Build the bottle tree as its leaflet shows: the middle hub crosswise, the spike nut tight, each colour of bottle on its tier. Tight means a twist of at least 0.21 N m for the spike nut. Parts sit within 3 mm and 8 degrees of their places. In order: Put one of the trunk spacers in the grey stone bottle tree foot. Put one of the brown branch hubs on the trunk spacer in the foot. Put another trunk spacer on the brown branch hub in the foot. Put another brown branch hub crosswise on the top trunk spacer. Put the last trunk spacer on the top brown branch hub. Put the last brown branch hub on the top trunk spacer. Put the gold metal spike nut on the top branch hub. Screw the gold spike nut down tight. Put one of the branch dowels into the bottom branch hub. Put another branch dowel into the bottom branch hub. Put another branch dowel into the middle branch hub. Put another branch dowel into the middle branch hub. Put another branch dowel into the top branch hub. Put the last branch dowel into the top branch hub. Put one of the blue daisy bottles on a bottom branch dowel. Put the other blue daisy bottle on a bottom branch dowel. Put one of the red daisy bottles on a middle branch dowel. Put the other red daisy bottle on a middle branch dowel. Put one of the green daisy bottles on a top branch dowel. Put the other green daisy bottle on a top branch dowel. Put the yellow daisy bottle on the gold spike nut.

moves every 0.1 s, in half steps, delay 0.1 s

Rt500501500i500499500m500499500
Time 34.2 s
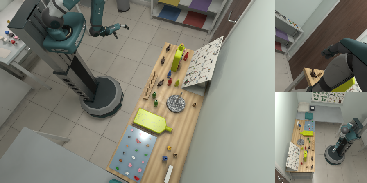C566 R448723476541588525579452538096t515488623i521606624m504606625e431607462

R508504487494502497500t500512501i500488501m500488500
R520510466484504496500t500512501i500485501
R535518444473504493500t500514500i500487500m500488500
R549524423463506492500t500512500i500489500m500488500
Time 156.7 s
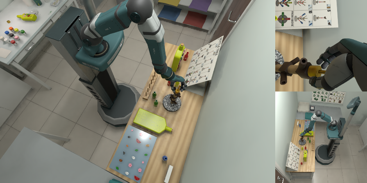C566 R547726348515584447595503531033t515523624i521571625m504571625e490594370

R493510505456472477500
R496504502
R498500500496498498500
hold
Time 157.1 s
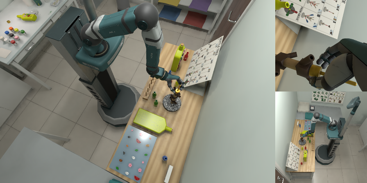C566 R547727348535565432588501547033t515523624i521571625m504571625e495602370

hold
hold
hold
Rt500505500i500495500m500496500
hold
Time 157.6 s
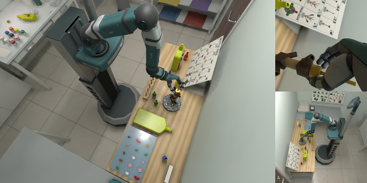C566 R547727348536564432588501548033t515523624i521571625m504571625e496602370

Ri500495500m500496500
Rt500504500i500495500m500496500
Rt500499500i500495500m500496500
Rt500501500i500499500m501500500
R500500498t500506498i500496498m500499499
Rt501511497i500494498m500498499
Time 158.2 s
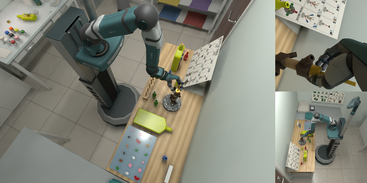C566 R547727348536564432588501548024t515526624i521565626m504565625e496602370

Rt501513497i500492498m500496499
hold
Ri499491497
Rm500496498
R502500498507504505500
R504496496521512512500
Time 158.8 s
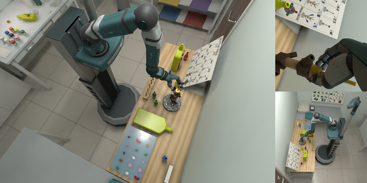C566 R547727348536564432588501548021t516529624i521564625m504565625e496602370

R507494495540526521500
R509494493555542527500
R511492489567560526500
R512492487572576519500
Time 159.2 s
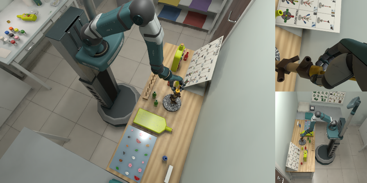C566 R547727348515584448595503531021t515528624i521563625m504564624e491595370

R508492487570588506500
R504494486565596496500
R499496488558598483500t501512497i500494499m500498500
R495496487554598470500
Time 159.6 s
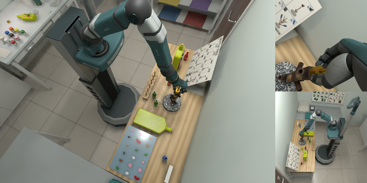C566 R548727347492600496596507472020t515529624i521562625m504564624e488593368

R489498489549594457500
R487502490545586443500
R485506494540574432500
R482506496535558426500
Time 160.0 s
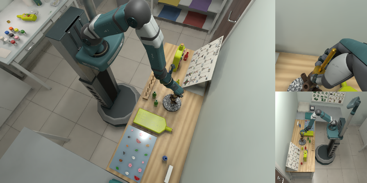C566 R548727347531591527559504419020t516529624i521562625m504565625e488595364

R484506498523538438500
R490502499512518467500
hold
hold
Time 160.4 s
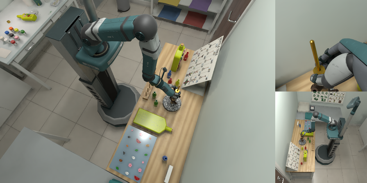C566 R547727346572564526533502406020t515529624i521563625m504565625e494607360

R498500500
R500498500497496510500t500506498i500497499m500498499
R502494500493488523500t499500500i499500500m500499500
R506488501485476543500t500498500i500502500m500502500
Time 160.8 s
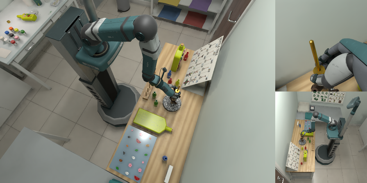C566 R547727346571566527533502406021t515528624i522563625m504566625e494606361

R510486501475458559500t500496500i500504500m500504500
R512488503466440567500t500496500i500507500m500506500
R513492506460424564500m500503500
R513494508454412553500
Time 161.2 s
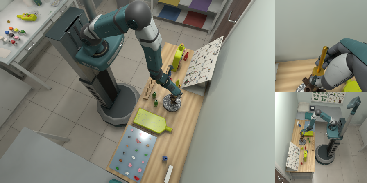C566 R548726346532591528558504418029t515524624i521567626m504570625e488594364

R509496509449404540500
R505498511446404528500
R500502514442404515500
R494506515435406502500
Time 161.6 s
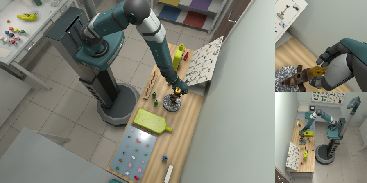C566 R548725347492600497595507470034t515522625i521571626m504571625e487592368

R490510515427412489500
R488514513424424477500
R489516509425440467500t500501500
R491514507443462471500
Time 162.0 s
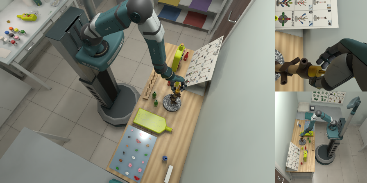C566 R547727348515584448595503531034t515522625i521571626m504571625e491595371

R496506502472482485500
R498502500
hold
hold
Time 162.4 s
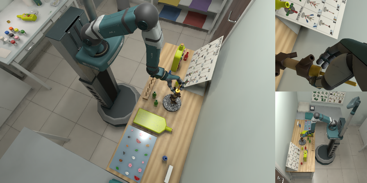C566 R547728348536564432588501548033t515523625i521571626m504571625e496602370

Rt500506500i500494500m501495500
hold
Rt500505500i500494500m500495500
Rt500500499i500494499m500495500
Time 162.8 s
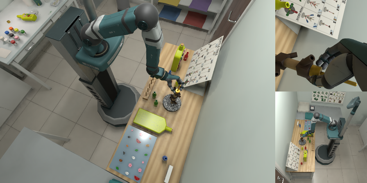C566 R547728348536565432588501547025t515526625i521567626m504567625e496603370

Rt500502499i500498499m499500500
Rt500508498i500496498m500499499
Rt501513497i500494498m500498499
Rt501515496i499492498m501497498
hold
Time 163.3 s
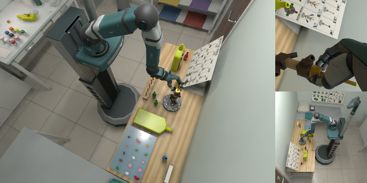C566 R547728348535565432588501547022t515528624i521564625m504565625e496603370

Rt501513497m500496499
R500498498508504503500
R502494496521512511500
R507492493538524521500
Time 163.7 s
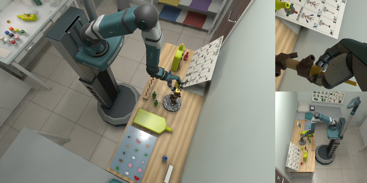C566 R547728348534566433589501546021t515529624i521564625m504565625e495602370

R511492491555540527500
R511490489567560526500
R512490487572576519500
R510492487570588508500
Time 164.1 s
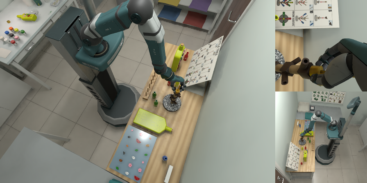C566 R547727348505591458598504520020t516529624i521564625m504564625e490594370

R504494484565596496500
R500496486558598483500
R495496487554598470500
R491498489549592457500
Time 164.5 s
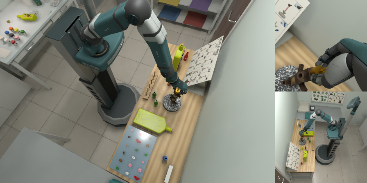C566 R548727347496600508589507456020t516529624i521563625m504564625e488593367

R487500490545586443500
R483504494540574430500
R482506496535560424500
R484506498525538441500
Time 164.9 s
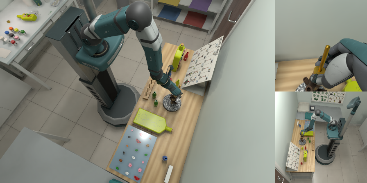C566 R548727346547584528548503412020t515529624i521562625m504565625e490598363

R490504499512516469500
hold
Rt500513496
hold
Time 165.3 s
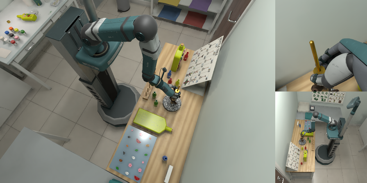C566 R547727346572564526533502406020t516529624i521562625m504565625e494607360

R500498500497496510500t500506498i500497499m500498499
R502494500493488523500t500499500i500499500m500499500
R506490501485476543500t500498500i500502500m500502500
R510486501477460560500t500497500i500504500m500505500
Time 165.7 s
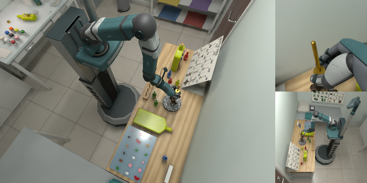C566 R548727346566570527536502407022t516527624i521563625m504565625e493604361

R512486503466440567500t500496500i500507500m500506500
R513492506458424564500t499496500m500504500
R513496508453412555500t499498500
R509496511451406543500
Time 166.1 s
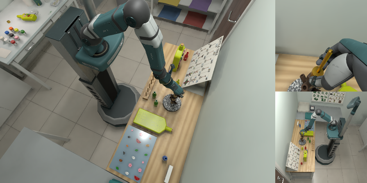C566 R548726346518595524569505427033t516523625i521569625m504571625e487593365

R505498513446402528500t500501500
R500502514440402515500
R496506514436406501500
R490510513429414488500
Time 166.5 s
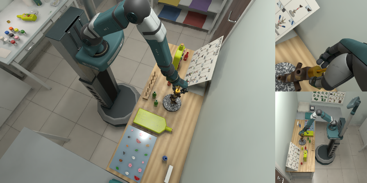C566 R548726347491598484599507488033t515523625i521571625m504571625e488592369

R488514513424426477500
R489516509425440469500
R489514507443460471500
R494506503472482485500
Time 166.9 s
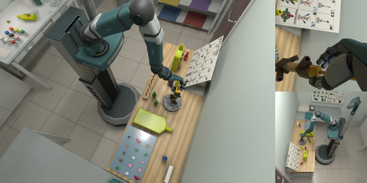C566 R547727348526575439591502541033t515523625i521571625m504571625e493598371

hold
hold
hold
hold
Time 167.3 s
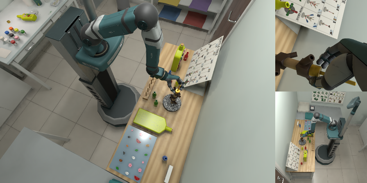C566 R547727348536564432588501547033t515523625i521571625m504571625e495602370

hold
R500502498
hold
R500500498500500500500
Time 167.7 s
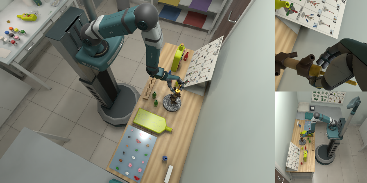C566 R547728348535565432588501547033t515523625i521571625m504571625e496603370

R500500500
hold
Rt500506500i500495500m500496500
hold
Rt500505500i500495500m500496500
Rt500500499i500495500m500495500
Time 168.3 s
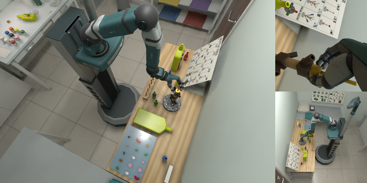C566 R547728348535565432588501547026t515527625i521567625m504568625e496603370

Ri501500500
Rt500501500i500499500m500501500
Rt500507499i500496499m500500499
Rt501512498i499492498m500498499
Rt501514496i499490497m500496498
hold
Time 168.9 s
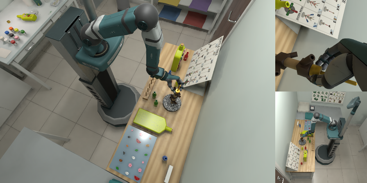C566 R547728348535565432588501547022t515528624i521565626m504565625e496603370

R500500498502502500500m501496499
R502496498513508508500t501513497
R504494496528516515500
R509492493548532524500
R511492491563550528500
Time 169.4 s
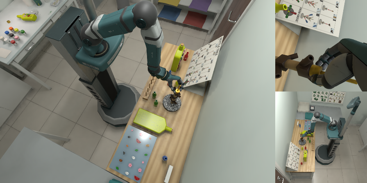C566 R547728348528573437591502542022t515528624i521565625m505565625e494599370

R511490489570568522500
R510492487571584514500
R508494485568592502500
R504494486562596489500
